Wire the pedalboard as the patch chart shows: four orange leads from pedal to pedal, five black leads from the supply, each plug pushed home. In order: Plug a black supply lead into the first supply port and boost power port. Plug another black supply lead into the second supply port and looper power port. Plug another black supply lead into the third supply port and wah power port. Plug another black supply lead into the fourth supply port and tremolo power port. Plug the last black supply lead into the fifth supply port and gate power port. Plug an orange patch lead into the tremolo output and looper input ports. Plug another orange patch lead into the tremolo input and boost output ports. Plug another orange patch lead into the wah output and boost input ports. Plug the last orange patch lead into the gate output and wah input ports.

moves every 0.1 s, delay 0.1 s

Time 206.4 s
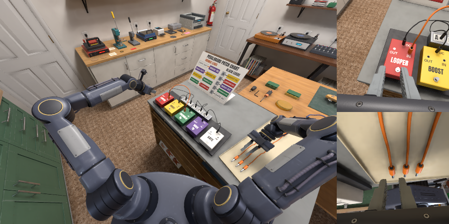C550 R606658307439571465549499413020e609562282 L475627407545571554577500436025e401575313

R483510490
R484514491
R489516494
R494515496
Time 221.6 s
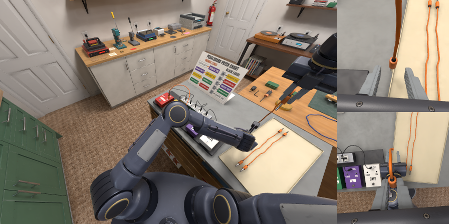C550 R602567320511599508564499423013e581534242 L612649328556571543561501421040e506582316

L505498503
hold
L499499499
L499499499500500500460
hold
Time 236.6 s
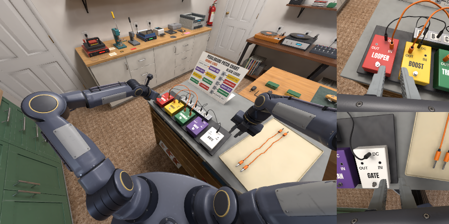C550 R588629319482598497563509423020e586536253 L485627395545571554577501436025e404566310

R536502474487506512500
R534504475487506512500
R533510476486505512500
R530517478487505513500
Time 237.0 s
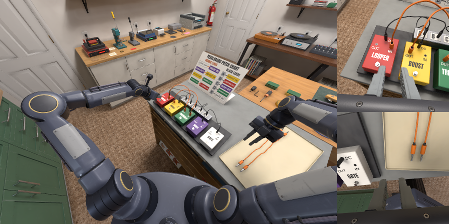C550 R602631308464591481555505417020e593540261 L485627395545571554577501436025e404566310

R523528482488504513500e531527528
R516538486489503513500
R509543491491502511500
R503544495493501509500
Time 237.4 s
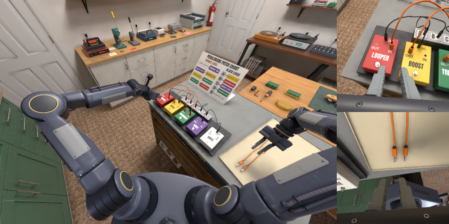C550 R611644302446578469550500413020e605553272 L485627395545571554577501436025e404566310

R499534497496500507500
R499523498497500504500
R499510498
R499503499500500500500
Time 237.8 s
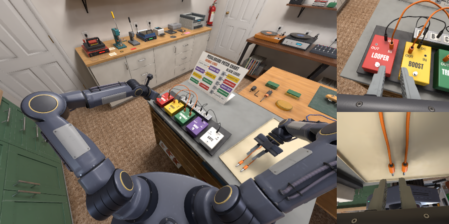C550 R612657301439571465549499413020e611561278 L485627395545571554577501436025e404565310

hold
hold
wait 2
R499499499
R498499500
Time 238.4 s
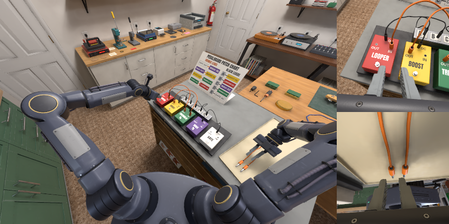C550 R611657301439571465549500413020e611561278 L485627395545571554577501436025e404565310

hold
R499499499
hold
hold
R496501497
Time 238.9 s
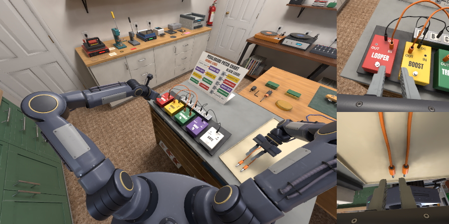C550 R611657301439571465549500413020e611561278 L485627395545571554577501436025e404565310

R492504495
R486507492
R483510490
R485514491
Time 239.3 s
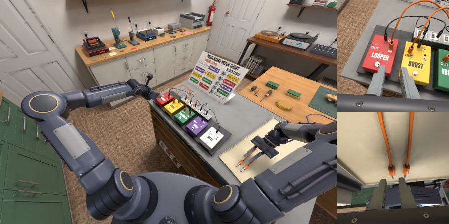C550 R606660298439571465550500413020e610560278 L485627395545571554577501436025e404565310

R489516493
R494515496
R498511498
R500505499
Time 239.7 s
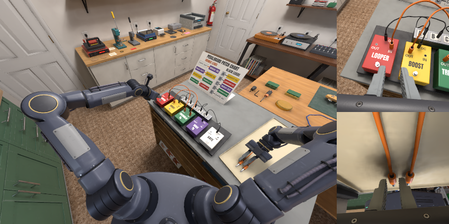C550 R603666297439571465549500413020e611562279 L485627395545571554577501436025e404566310

R500502499
hold
R499499499500500500480
hold
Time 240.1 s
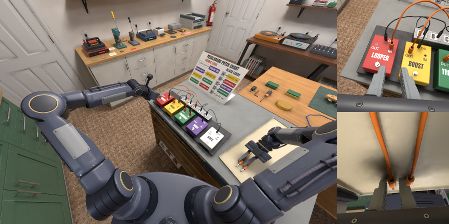C550 R604667297439571465549500413020e612563279 L485627395545571554577501436025e404565310

hold
hold
hold
hold
R501490499
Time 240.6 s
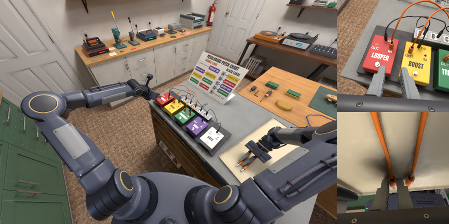C550 R603667297439571465549500413013e612563279 L485627395545571554577501436025e404565310

R503479501502500498500
R511466505505499493500
R519457510508499488500
R527453514511498484500
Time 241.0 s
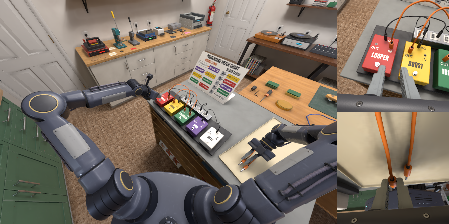C550 R607657298444576468550500413013e606553273 L485627395545571554577501436025e404565310

R530455516513498482500
R532455518514498481500
R532456518513498481500
R535456519513498481500
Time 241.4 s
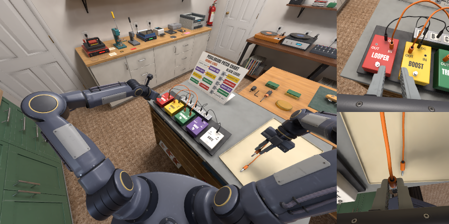C550 R620638305467593482553503415013e596542262 L485627395545571554577501436025e404566310

R536458519514498481500
R537460519514498481500
R539460521514498480500
R540463522513498481500
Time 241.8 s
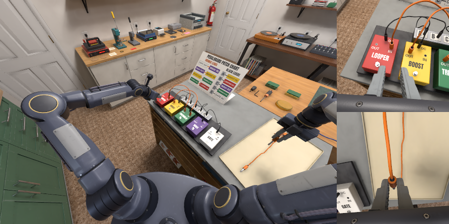C550 R635620314494600501556504417013e590538255 L485627395545571554577501436025e404566310

R541465523513498481500
R543467523514498481500
R545468524514498480500
R548468525514498480500
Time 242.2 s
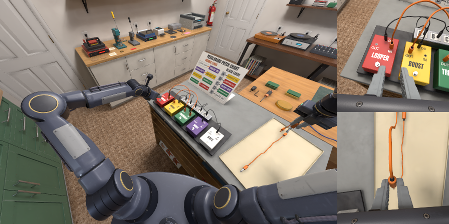C550 R653606324521596520560504420013e590537254 L485627395545571554577501436025e404566310

R548470526514498480500
R547472525514498481500
R546472525514498481500 L501499498500500500540
R542474522512498483500 L506500494500500500540
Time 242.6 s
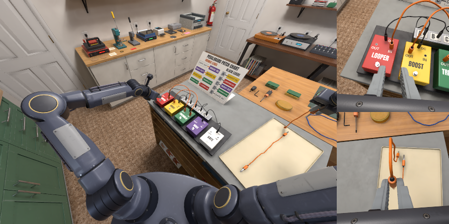C550 R673594335545581538563502422013e592539257 L485627395545571554577501436025e404565310

R538476520511499485500 L513500488500501500540
R531477516508499489500 L523500480500501500540e510491501
R525477512504500493500 L531501474500502500540e515488501
R520477510502500497500 L537501469500503500535e521484501
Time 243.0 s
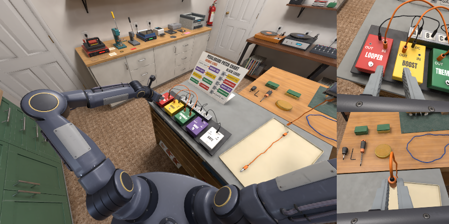C550 R688584343558566548564500424013e597543262 L492628389546571554576501435047e409561310

R515480509 L539501468e524483502
R511485505 L538501468500502500500e524485503
R507488503 L539502467500503499500
R499490500500500500500 L538502468500503499500
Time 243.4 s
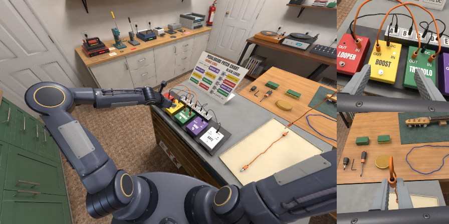C550 R694576346559565549564500423013e600547267 L508629376547571552573501432075e419555310

R491490497499500501500 L539501467500503500500
R484490494498500502500 L538501468500502500500
R479490493497500503500 L538502467500502500500
R473489492496500505500 L538502467500503500500e526504514
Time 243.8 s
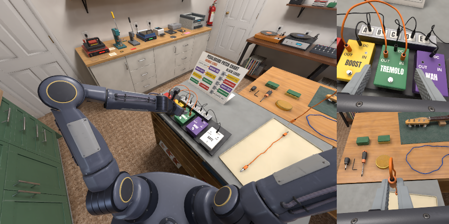C550 R690573345557567548564499424013e598545266 L525630363550571551571501430075e430552314

R469490490495500506500 L537502468499503500500
R463492488495500506500 L538501468499503500500
R458495486494500507500 L539501468500503500500
R453497485493500508500 L538501468
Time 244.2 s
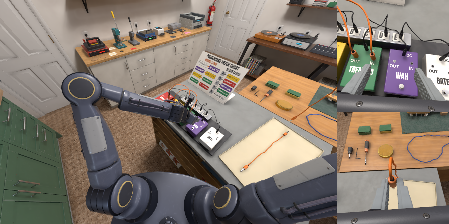C550 R677569342552574543564500423013e592540260 L541630350551571548568500427075e443554319

R447497484492500509500 L539502467500503499500
R442496482492500510500 L538501468500503499500
R438496481491500511500 L537501469500503500500
R434496480490500512500 L538501467500503500500e541508503
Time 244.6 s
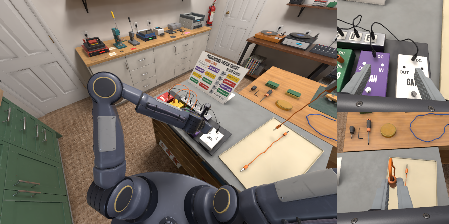C550 R655568335541584534564500423013e585535252 L558631336553571546565500424075e459556321

R435496480490500512500 L538502468e541510501
R439496481491500511500 L539503470500502499500e542510498
R444496483491500510500 L540505471500503500500e543511496
R450497485492500509500 L540510477501503500500e543515495
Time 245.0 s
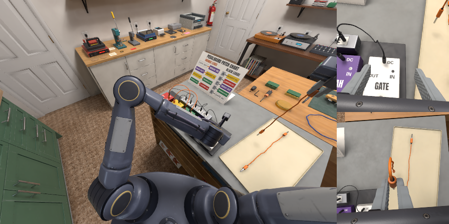C550 R629567328527594523564500423013e582534245 L575633324555571544563500422075e477560320

R454498487493500508500 L541516482e543519495
R461499488494500507500 L539520489500501499500
R464499489495500506500 L537522494
R470499491496500505500 L527520499
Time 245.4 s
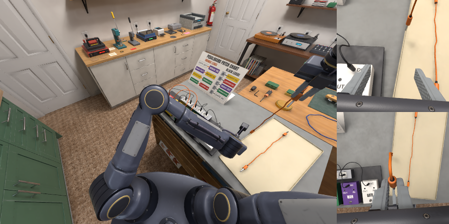C550 R612567322517598513564499423013e581534243 L592640317556571543561500421075e494569318

R476498493497500504500 L517514501
R482499494498500504500 L507506501
R486499495498500503500
R491499497
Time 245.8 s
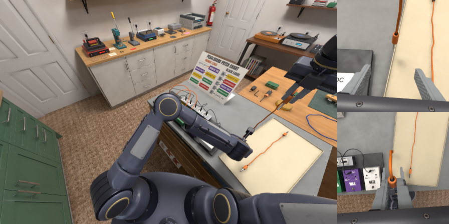C550 R603567320511599509564500423013e581533242 L599646317556571543561500421075e498572317

hold
R499499499
hold
hold
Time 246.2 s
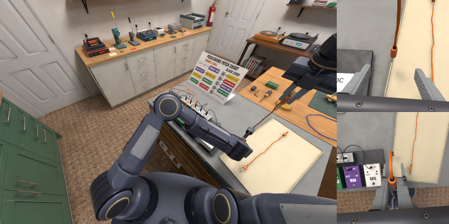C550 R602567320511599508564500423013e581534242 L599646317556571543561500421075e498572317

hold
R498499499 L498499500
hold
hold
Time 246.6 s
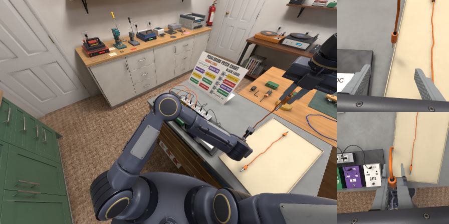C550 R602567320511599508564500423013e581534242 L598646318556571543561500421075e498572317

L498499499
hold
hold
hold
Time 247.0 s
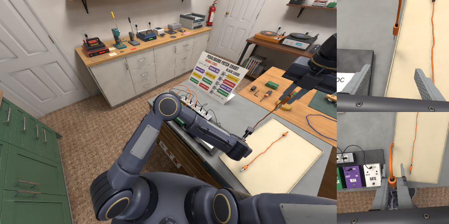C550 R602567320511599508564500423013e581534242 L598646318556571543561500421075e498572317

hold
hold
hold
hold
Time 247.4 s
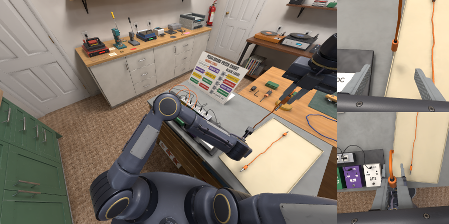C550 R602567320511599508564500423013e581534242 L598646318556571543561500421075e498572317

hold
L502499501
L505499503
L506500505
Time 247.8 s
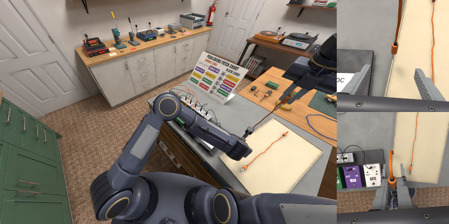C550 R602567320511599508564500423013e581533242 L599646318556571543561500421075e499573317

L505500505
L503499502
hold
hold
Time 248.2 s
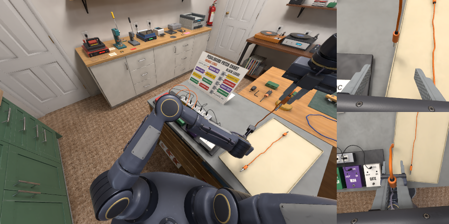C550 R602567320511599508564500423013e581533242 L601646320556571543561500421075e500574317

hold
hold
hold
hold
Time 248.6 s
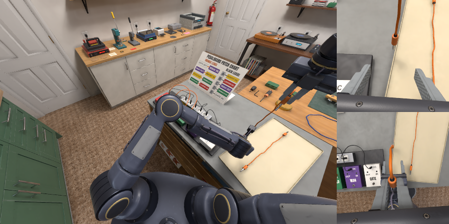C550 R602567320511599508564500423013e581534242 L601646320556571543561500421075e500574317

hold
hold
hold
hold
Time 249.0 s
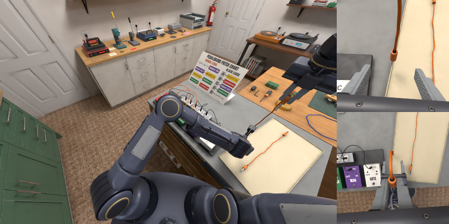C550 R602567320511599508564500423013e581534242 L601646320556571543561500421075e500574317

hold
hold
hold
hold
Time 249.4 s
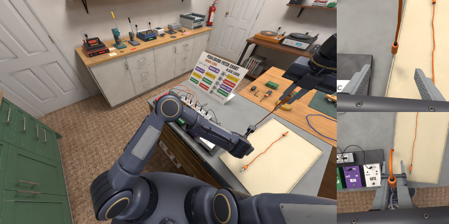C550 R602567320511599508564500423013e581534242 L601646320556571543561500421075e500574317

hold
hold
hold
hold
